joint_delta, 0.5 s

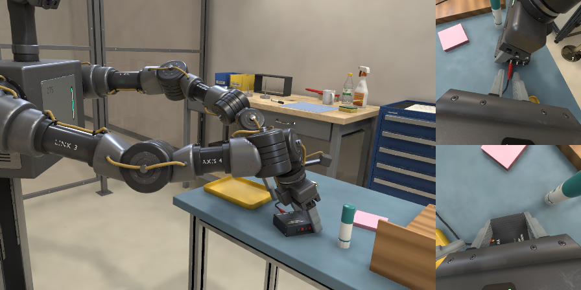R joints 72 8 -10 35 -66 -67 49, 793 -221 21, 43 15 -89, 32 -95 0, 65. L joints 98 -12 -125 43 -20 24 98, 734 -150 52, 34 -60 -72, -93 -32 -18, 19. Torso joints 626. Camera 553 -977 410, 2 96 -27, 100 -1 4

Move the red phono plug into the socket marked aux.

R501499500497500500500490 L461453485407501529494500
